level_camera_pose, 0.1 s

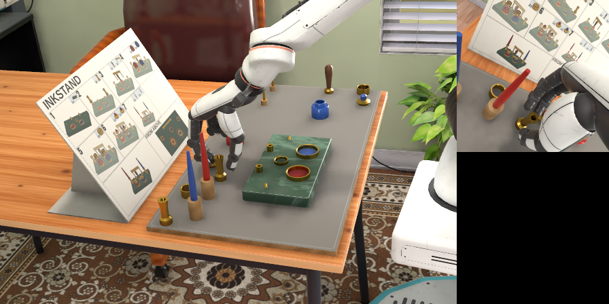R -79 711 1210, 1 100 0, -87 1 50, 33, tips 21 39 176, 33 94 178, 9 94 178, -14 57 94, -30 55 84. Camera 1513, -4 50 87, 100 8 0
R480678552501600500413501550033t500500500i500500500m500500500r500500500l500500500

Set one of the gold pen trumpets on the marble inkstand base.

R480680553500600499413500550033
